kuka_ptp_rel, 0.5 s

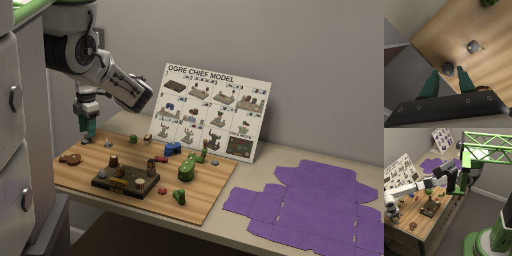R joints 29 53 -72 64 -131 88 77, 878 80 893, 0 0 -100, -73 -68 0, 44. Torso joints 571. Base. Camera -626 -253 1651, 90 -3 -43, 0 -100 7

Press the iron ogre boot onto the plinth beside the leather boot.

PTP_REL {A1 -0.88, A2 -0.70, A3 -0.16, A4 -2.78, A5 -0.33, A6 -2.22, A7 -1.50}
